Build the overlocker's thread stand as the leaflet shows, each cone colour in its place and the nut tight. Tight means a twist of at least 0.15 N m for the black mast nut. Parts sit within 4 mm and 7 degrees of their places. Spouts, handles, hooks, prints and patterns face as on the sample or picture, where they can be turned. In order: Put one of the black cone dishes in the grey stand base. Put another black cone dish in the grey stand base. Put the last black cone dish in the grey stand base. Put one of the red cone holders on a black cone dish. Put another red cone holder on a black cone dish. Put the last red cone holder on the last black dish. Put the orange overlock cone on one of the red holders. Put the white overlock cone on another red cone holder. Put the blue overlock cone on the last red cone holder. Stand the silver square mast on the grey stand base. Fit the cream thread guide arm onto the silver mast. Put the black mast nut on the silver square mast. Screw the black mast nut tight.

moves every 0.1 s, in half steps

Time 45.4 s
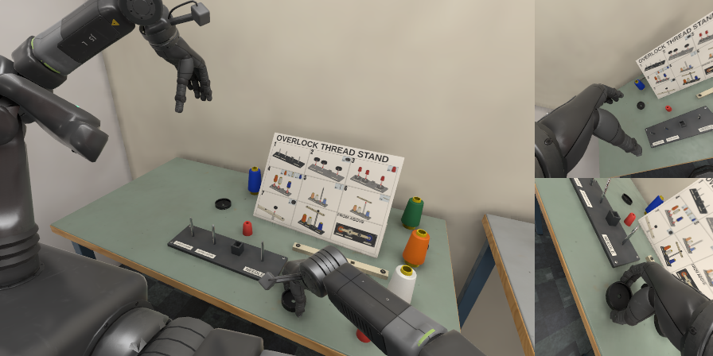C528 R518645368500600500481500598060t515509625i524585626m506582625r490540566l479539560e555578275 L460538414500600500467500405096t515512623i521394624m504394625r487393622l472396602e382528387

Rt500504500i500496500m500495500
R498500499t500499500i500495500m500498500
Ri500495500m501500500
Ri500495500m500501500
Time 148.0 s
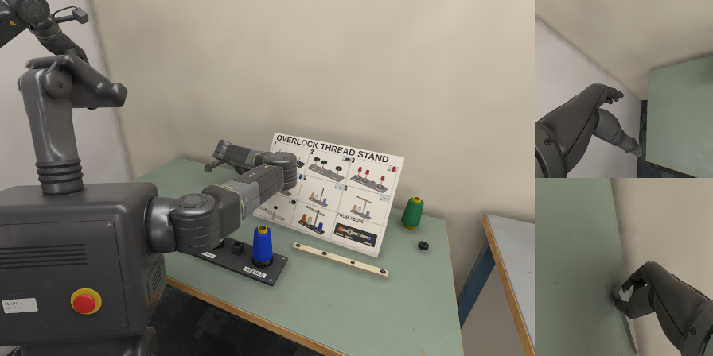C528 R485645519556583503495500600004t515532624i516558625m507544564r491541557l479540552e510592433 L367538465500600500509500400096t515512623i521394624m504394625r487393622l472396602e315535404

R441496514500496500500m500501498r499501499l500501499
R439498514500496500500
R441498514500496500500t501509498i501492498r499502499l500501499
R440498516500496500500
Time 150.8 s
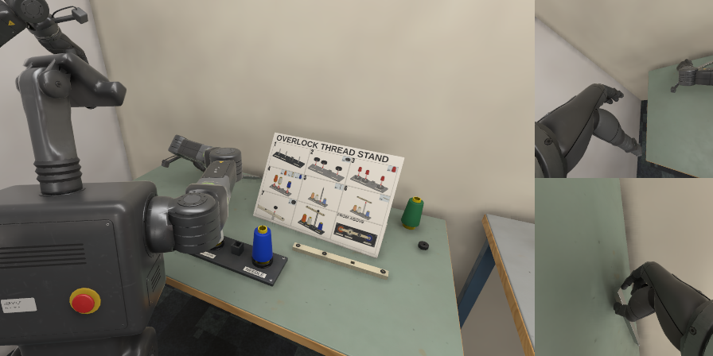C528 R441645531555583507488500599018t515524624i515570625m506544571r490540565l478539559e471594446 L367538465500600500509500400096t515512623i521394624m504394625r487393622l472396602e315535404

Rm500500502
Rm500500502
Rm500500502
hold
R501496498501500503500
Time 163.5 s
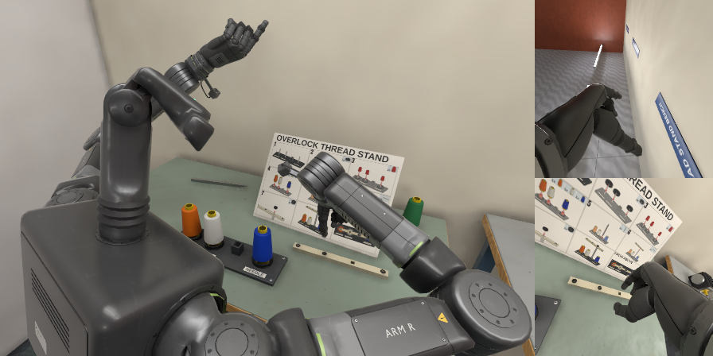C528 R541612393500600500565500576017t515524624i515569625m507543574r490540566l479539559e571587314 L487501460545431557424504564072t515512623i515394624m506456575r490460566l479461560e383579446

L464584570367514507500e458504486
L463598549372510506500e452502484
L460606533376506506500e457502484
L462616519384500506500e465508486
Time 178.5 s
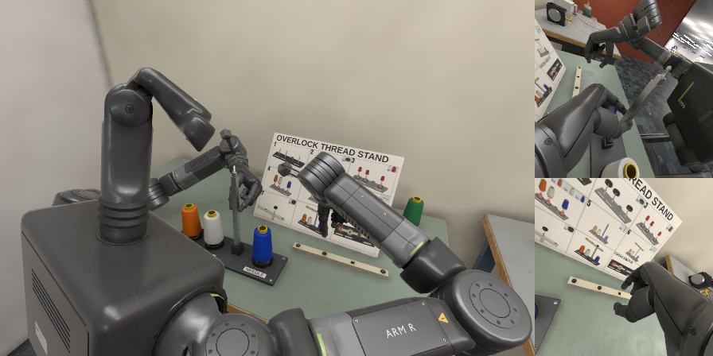C528 R541612393500600500565500576017t515524624i515569625m507543574r490540566l479539559e571587314 L482607409466547418408501539002t516465624i516442626m507455563r490458556l478458551e409620442

hold
hold
hold
L498504499t502474489i505526488l500500501
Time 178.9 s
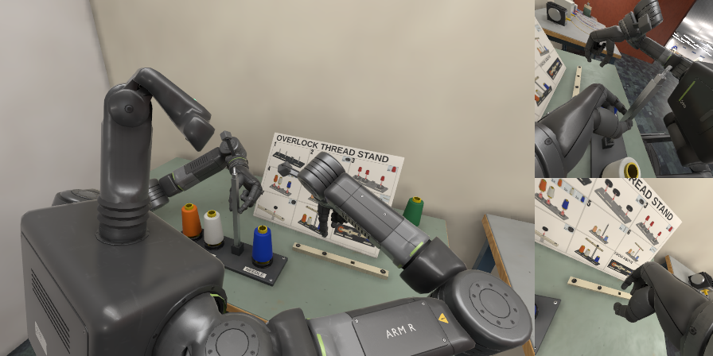C528 R541612393500600500565500576017t515524624i515569625m507543574r490540566l479539559e571587314 L482608409466547418408501539002t516465624i516442626m507455563r490458556l478458551e409621442

L498508499t503468485i507532483
L498512499
L498516499t503468485i507532483
L498522499l501500500
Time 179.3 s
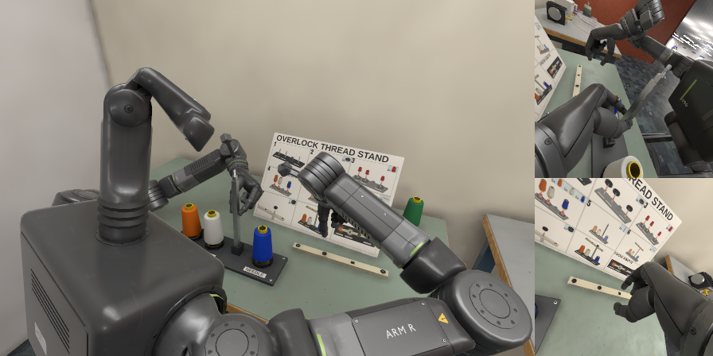C528 R541612393500600500565500576017t515524624i515569625m507543574r490540566l479539559e571587314 L482610409467547418408501539001t517464624i516442626m507455563r490457556l478458551e408621442

L498524499
L496524499
L496524499
L496522499e492502499
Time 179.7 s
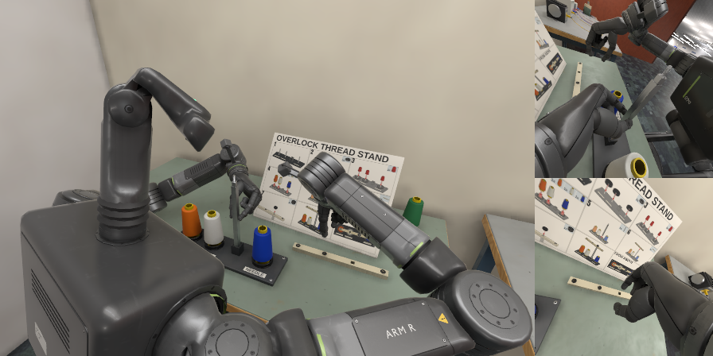C528 R541612393500600500565500576017t515524624i515569625m507543574r490540566l479539559e571587314 L482614409466547418408501539001t517464624i516442626m507455563r490457556l478458551e407623441

L498518499
L498512499
L498512499
hold
hold
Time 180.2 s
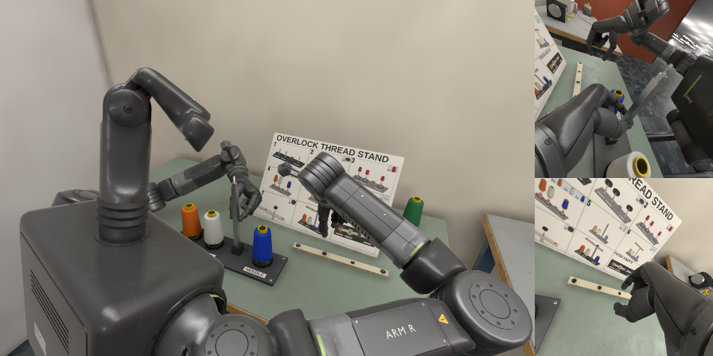C528 R541612393500600500565500576017t515524624i515569625m507543574r490540566l479539559e571587314 L482615410467547418408502539001t518464624i516442626m507455563r490457556l478458551e407623441

hold
Rt500499501i500502501m500500502 Lt500468485i507533482
Rt500492502i500511502m499501510
Rt500479502i502519502m498514534
Rt500470499i505529499m498542546
Rt500473497i507524497m500554537
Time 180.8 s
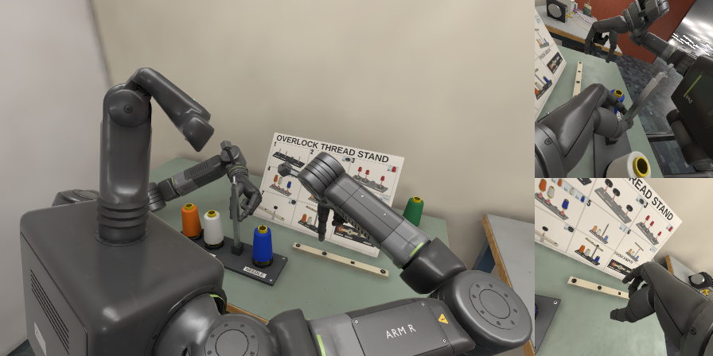C528 R541612393500600500565500576056t515504626i517591627m505558610r490540566l479539559e571587314 L482615410467547418408502539001t518464624i516442626m507455563r490457556l478458551e407623441

Ri506515497m502545516 Lt499469485
Rm502525502
Rm501511499
hold
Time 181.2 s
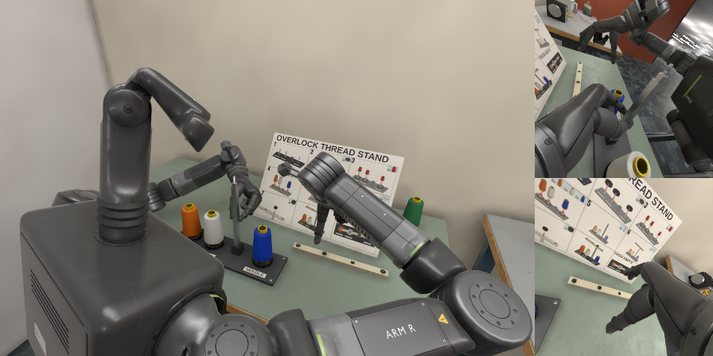C528 R541612393500600500565500576096t515488623i523605624m506605626r490540566l479539559e571587314 L482615410467547418408502539001t518464624i516442626m507455563r490457556l478458551e407623441

R502502501500498500500t500505501i500493501m500494500 L497506497t499483494i503518493
R508508502500496500500t500510501i500488501m500488500 L497500497t500501500i500501500
R515514505500494500500t500513501i500489500m500488500 L499498497i500499500
R519516506500494500500t500513500i501494499m500488500 Lt500501500i500499500
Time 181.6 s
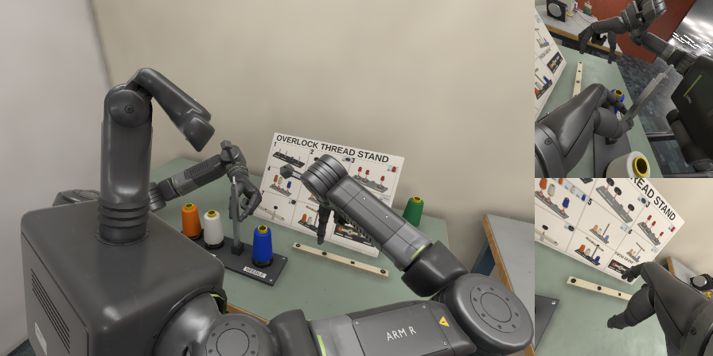C528 R543614394500600500563500578081t515498624i523593626m506595625r490540566l479539559e571588313 L482615410466547418408501539004t519466624i516440626m507455563r490457556l478458551e407623441

R521520507500492500500t500512500i501493499m500488500 Lt500501500i500499500
R524526510500488500500t500512500i500489500m500488500 L499498497501500498500t500502500i500498500
R528534511500486500500t500513500i500489500m500488500 Lt498509500i499492499m500502503r500500503l500502502
R530538512500488500500t500511500i500488500m500489500 Li499491499m500501504r500501503l501502503
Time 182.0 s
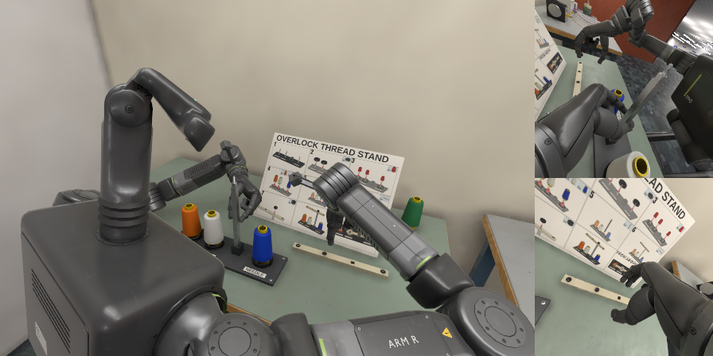C528 R548619396500600500557500582052t515514624i524582626m506580626r490540566l479539559e572591309 L482615410467548419408502539009t518470624i516437626m507455564r490458556l478459552e407623441

R530540510500486500500t500508500i500494500m500495500 L500494506t497506500i499494500m500501507r500502507l500502505
R528540511500486500500t500502500i500495500m500497500 L505486523m500500506r500500504l500500504
R524538510503486499500t500498500i500499500 L496480537503500499500t499500500m500500503r500500504l500500502
R516532508503490499500t500503499i500496499m500496499 L475480544508498496500m500500502l500500502
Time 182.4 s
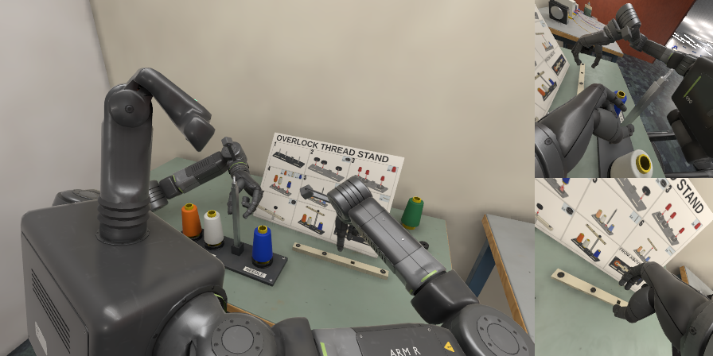C528 R554628399500600500549500587040t515519624i524574626m506573626r490540566l479539559e572596306 L482613414467548419408502539017t515475624i515430626m507456571r490459563l478460557e408621442

R511528504500492500500t500502500i500498500m500499500 L451484547516496495500m499500502r500500502
R508522502500494500500t500505499i500497499m500498499 L434484546528494492500r500500502l500500502
R504518501500494500500t501510499i499495500m500496499r500500497l500500498 L428486546535494490500m500500502
R503514499t500499500i500500501m500501500r499500500l500500501 L428486548537494489500m500500502r500501501l501500501
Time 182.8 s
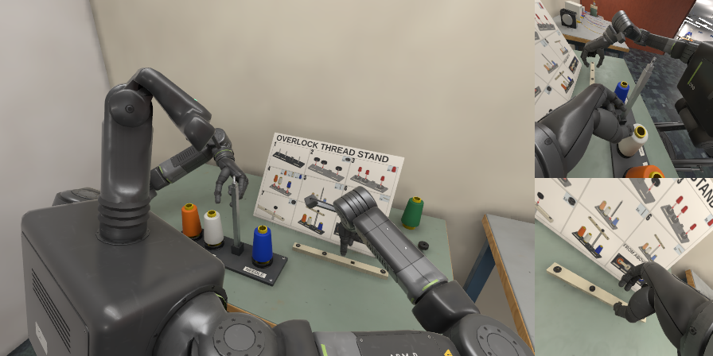C528 R556633400500600500544500590030t515525624i523570625m506570624r490540565l479539559e572599304 L471611424473563427406500535017t515475624i515430626m506457573r490459565l478461559e397616444

R503510499500496500500i500502501r500500501l500500501 L428488548537494489500
R503508499 L428488546537494489500r500501501
R500504500 L429488544537494489500e425464490
R498502499 L429488544539492490500
